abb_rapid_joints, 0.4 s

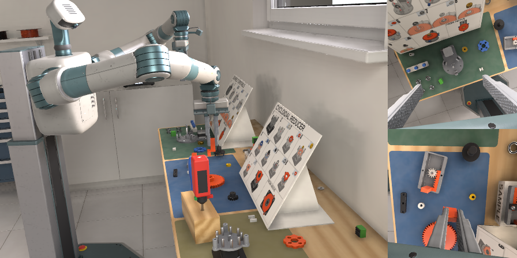R joints 104 21 -111 94 102 -73 -26, 623 -75 111, 0 -1 -100, 100 8 0, 17. L joints 111 59 -83 117 112 -106 63, 484 320 311, 0 0 -100, 1 -100 0, 128. Torso joints 636. Base. Camera 716 -1596 606, -10 96 -28, 99 9 -6
T_ROB_R: MoveAbsJ [104.5,21.1,-111.5,94.3,102.5,-73.4,-25.9], vmax, fine, tool0;
T_ROB_R: g_MoveTo 16.9;
T_ROB_L: MoveAbsJ [111.1,58.6,-83.3,116.9,111.5,-106.2,62.6], vmax, fine, tool0;
T_ROB_L: g_MoveTo 128.0;
Set_torso [635.6];
Set_base [0.0,0.0,0.0];

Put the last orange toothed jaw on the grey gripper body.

T_ROB_R: MoveAbsJ [105.4,10.8,-110.1,96.4,103.7,-72.0,-10.2], vmax, fine, tool0;
T_ROB_R: g_MoveTo 10.0;
T_ROB_L: MoveAbsJ [111.3,58.5,-83.2,116.8,111.7,-106.3,62.7], vmax, fine, tool0;
Set_torso [634.2];
